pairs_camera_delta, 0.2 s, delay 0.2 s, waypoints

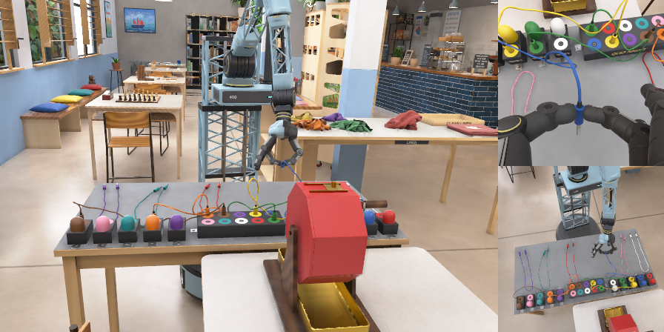R 127 -4 1497, -5 97 -24, -100 -4 6, 6, tips 0 -18 157, 30 95 176, 0 12 160, -30 95 176. Base. Camera 614, 4 -95 -31

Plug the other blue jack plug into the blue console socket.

position x=-9 y=-4 z=-23 rotation rx=-7.7 ry=+2.3 rz=+4.9 grip=-6 thumb thumb_x=+0 thumb_y=+5 thumb_z=-2 index index_x=+0 index_y=+0 index_z=+0 middle middle_x=+0 middle_y=-9 middle_z=-5 ring ring_x=+0 ring_y=-1 ring_z=+1 | base forward=+0 left=+0 turn_left=+0.0
